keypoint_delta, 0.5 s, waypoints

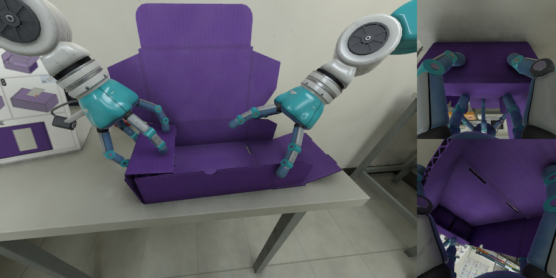R 111 215 261, -58 81 -9, 9 -4 -99, 126, tips 0 -88 113, 86 0 115, 0 86 115, -80 0 118. L -117 200 242, 43 90 6, -72 30 62, 77, tips 0 45 123, 45 0 123, 0 -46 123, -45 0 123. Base. Head -6 38. Camera 272, 0 61 79, 100 0 0

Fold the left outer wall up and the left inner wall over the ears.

R502510500492497497494495497t500503502i496500503m500496503r500500500 L552505508401498488422548486t500500500i500500500m500501500r500500500 B500500500
